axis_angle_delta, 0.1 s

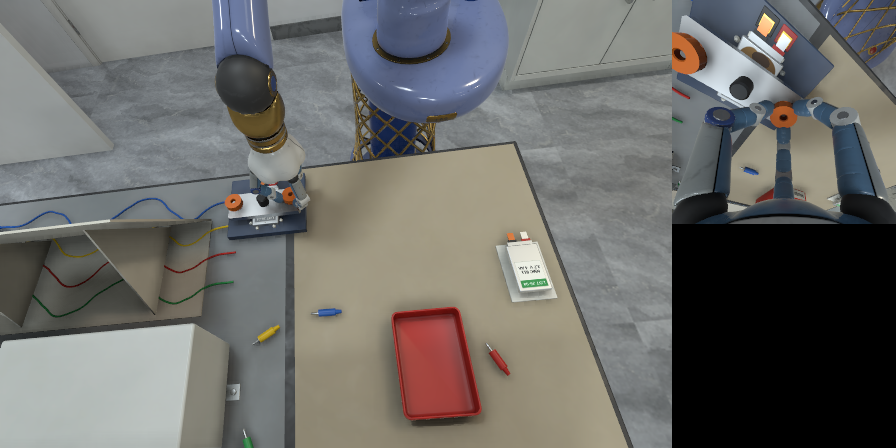R 379 -267 54, 0 0 -100, -11 99 0, 25, tips 0 -21 145, 18 9 145, -17 9 145. Base. Camera 773 -142 620, -49 -7 -87, 6 99 -12

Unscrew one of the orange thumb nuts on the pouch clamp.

position: -0.1 0.1 -0.1; rotation: 0.02 0.00 1.00 31.0; gripper: 1.0; thumb: 0.0 1.9 -0.9; index: -2.1 -1.4 -1.4; middle: 2.1 -1.1 -1.3
